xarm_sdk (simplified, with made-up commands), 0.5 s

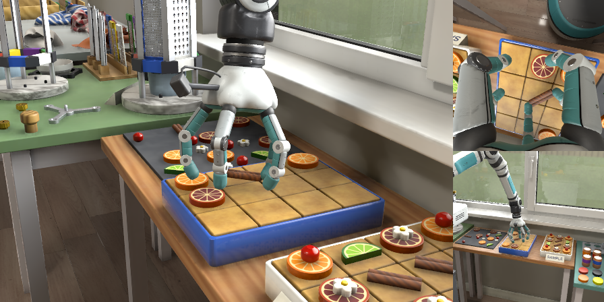R 523 -270 91, -17 -17 -97, 67 70 -24, 100, tips 0 -58 147, 54 -18 146, 34 46 147, -34 47 147, -55 -18 146. Base. Camera 211 -940 400, 38 85 -35, 91 -41 -1
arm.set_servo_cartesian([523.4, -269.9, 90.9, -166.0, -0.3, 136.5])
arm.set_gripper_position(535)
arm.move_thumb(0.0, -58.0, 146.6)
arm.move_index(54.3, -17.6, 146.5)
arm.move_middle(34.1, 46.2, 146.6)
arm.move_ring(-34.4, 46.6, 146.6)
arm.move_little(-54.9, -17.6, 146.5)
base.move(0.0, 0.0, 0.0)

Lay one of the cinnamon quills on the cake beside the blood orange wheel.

arm.set_servo_cartesian([519.7, -286.2, 76.4, -165.9, -0.4, 134.8])
arm.set_gripper_position(580)
arm.move_thumb(0.0, -64.6, 146.6)
arm.move_index(61.9, -20.2, 146.5)
arm.move_middle(34.7, 53.3, 146.7)
arm.move_ring(-33.8, 53.5, 146.6)
arm.move_little(-61.5, -20.1, 146.5)
base.move(0.0, 0.2, 0.0)
